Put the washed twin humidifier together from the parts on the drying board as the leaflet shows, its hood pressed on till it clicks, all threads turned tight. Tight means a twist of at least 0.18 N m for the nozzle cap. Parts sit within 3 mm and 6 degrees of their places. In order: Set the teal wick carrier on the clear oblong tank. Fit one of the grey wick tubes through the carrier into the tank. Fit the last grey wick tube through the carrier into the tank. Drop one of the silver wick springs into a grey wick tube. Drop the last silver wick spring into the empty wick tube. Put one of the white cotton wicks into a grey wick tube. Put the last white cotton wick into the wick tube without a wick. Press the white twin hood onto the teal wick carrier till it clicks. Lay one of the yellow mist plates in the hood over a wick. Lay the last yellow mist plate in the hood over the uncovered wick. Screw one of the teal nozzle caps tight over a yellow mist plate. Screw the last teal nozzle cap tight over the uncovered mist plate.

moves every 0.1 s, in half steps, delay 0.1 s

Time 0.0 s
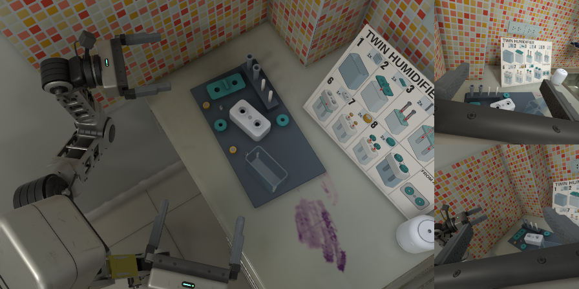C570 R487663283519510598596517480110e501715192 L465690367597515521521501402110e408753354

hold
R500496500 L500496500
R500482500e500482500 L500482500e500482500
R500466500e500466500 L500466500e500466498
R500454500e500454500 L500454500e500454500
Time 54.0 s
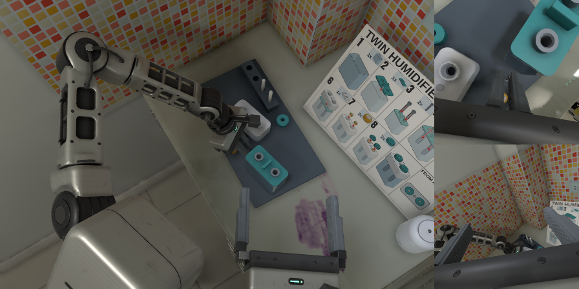C570 R518641283505510599598517493110e544692196 L508762342542589481458500409008e425673359

L501442504500462500500
L501444504500462502500
L502446500500464500500
L503452493500464500500
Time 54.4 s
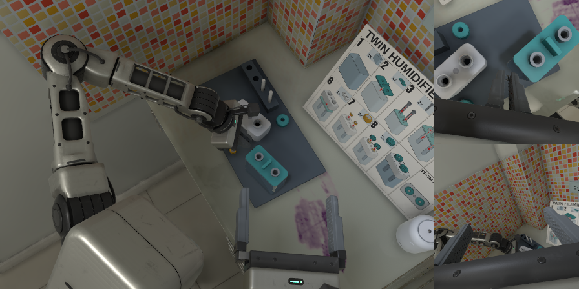C570 R518641283505510599598517493110e544692196 L508750343545589493484500401008e417674358

L506468480498464500500
L509482467498464502500
L510492461500470500500
L509498465500478498500
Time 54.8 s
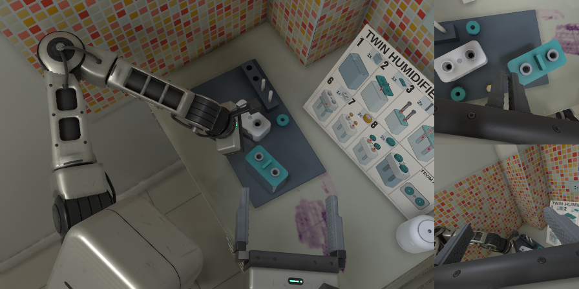C570 R518641283505510599598517493110e544692196 L509742339545589505510500401008e420669358

L503500479498486498500
hold
hold
hold
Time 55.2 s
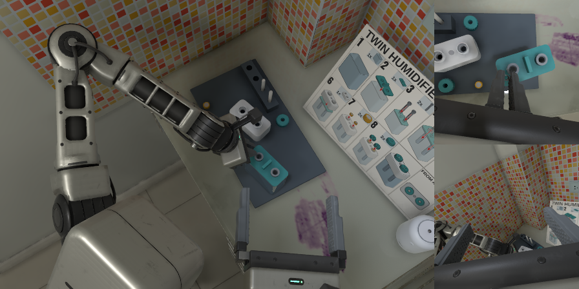C570 R518641283505510599598517493110e544692196 L510742334545589509521500402008e426665358

hold
L513504495500500502500
L526508490
L525514490
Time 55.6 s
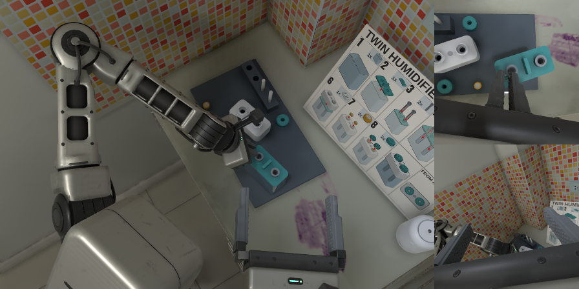C570 R518641283505510599598517493110e544692196 L512743333544589509521500402008e428664358

L515516495
L506516499
L502512500
L500508500502500500500
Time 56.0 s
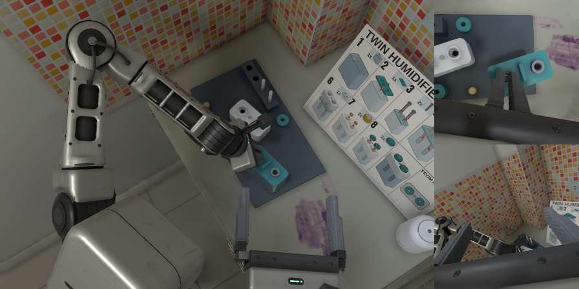C570 R518641283505510599598517493110e544692196 L515746332544589509521500402008e435661357

hold
hold
hold
L500500500500500500512
hold
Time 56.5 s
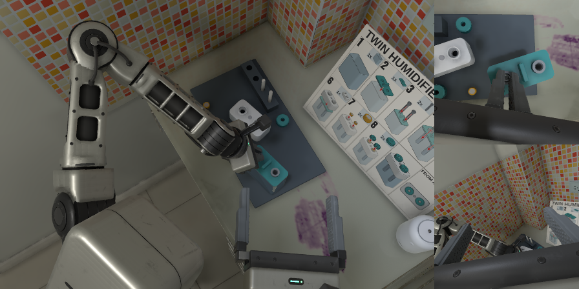C570 R518641283505510599598517493110e544692196 L515746332545589510521501402008e436662357

hold
hold
L500490500
L500472502
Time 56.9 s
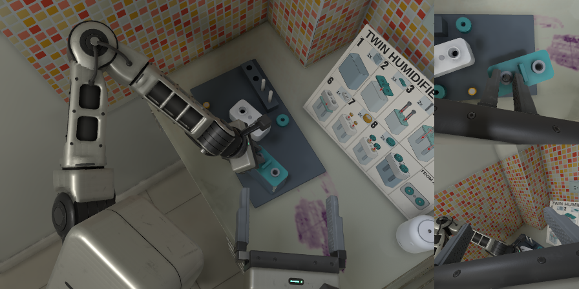C570 R518641283505510599598517493110e544692196 L515746332545589510521501402020e436662357

L504470526498496500500
L510486561498490502500
L513504587499486504500
L516510597499484504500
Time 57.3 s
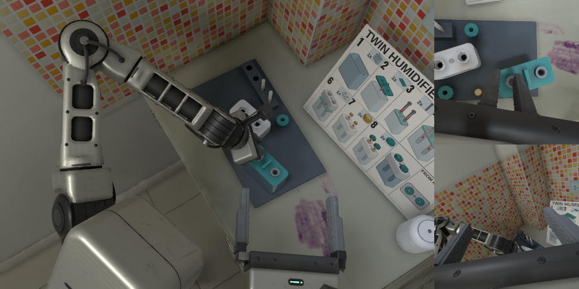C570 R518641283505510599598517493110e544692196 L516742338544589511525500403020e432661357

L516512599499484504500
L516512599499484504500
L516512597499484504500
L515514595499484504500
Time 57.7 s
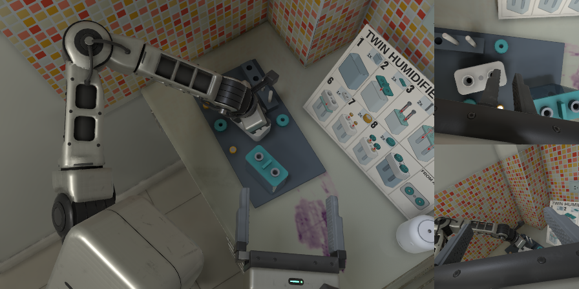C570 R518641283505510599598517493110e544692196 L520745362538591515537500407020e436662357

L512516583499486504500
L510514563498490502500
L507508539500494500500
L502502518
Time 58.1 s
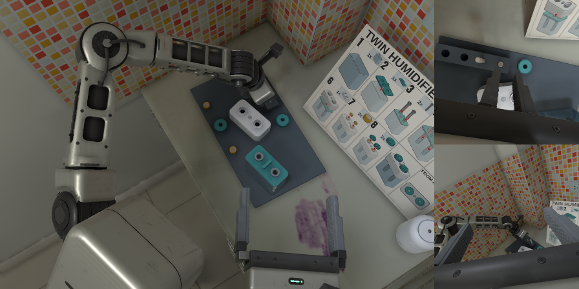C570 R518641283505510599598517493110e544692196 L522748377535592517545500411020e440663357

hold
hold
L505512503500500502504
L510524506
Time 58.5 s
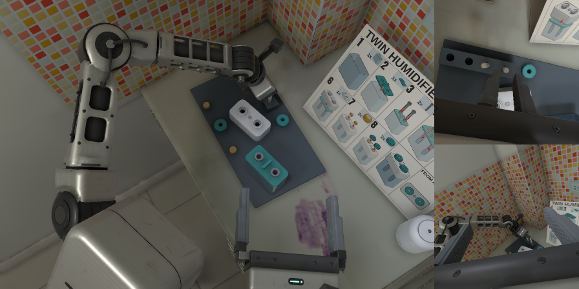C570 R518641283505510599598517493110e544692196 L523748379535592518546500411020e441664357

L512528506
L509526504
L509522504
L507518505e521500495
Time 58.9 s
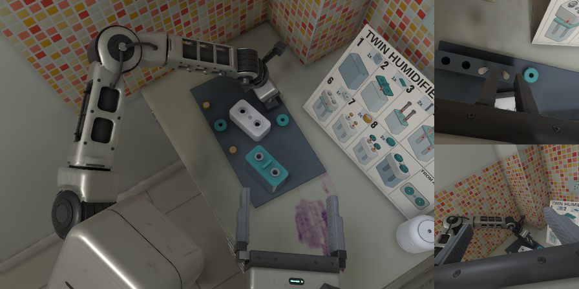C570 R518641283505510599598517493110e544692196 L525753380534593518546500411024e446665357

L505512503
hold
hold
hold
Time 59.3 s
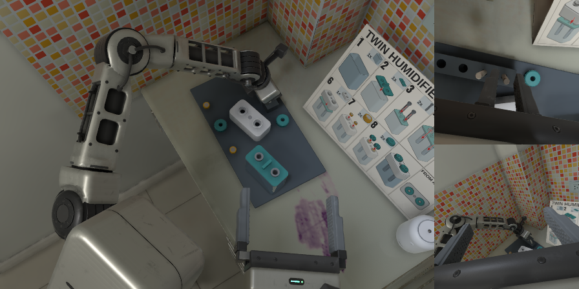C570 R518641283505510599598517493110e544692196 L526756381534592518546500411024e449666356

L500500500500500500497
hold
hold
L500500500500498500497
hold
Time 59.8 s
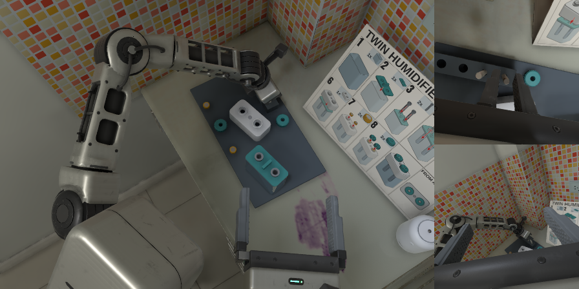C570 R518641283505510599598517493110e544692196 L526756381534592518546500411021e449666356

L500500500500500500497
hold
L500500500500500500497
hold
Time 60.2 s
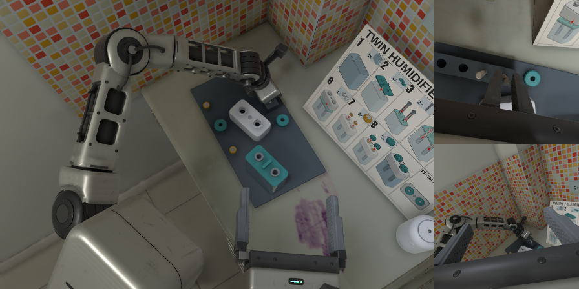C570 R518641283505510599598517493110e544692196 L526756381534592518546500411015e449665356

L500500500500500500497
hold
L500500500500500500497
hold
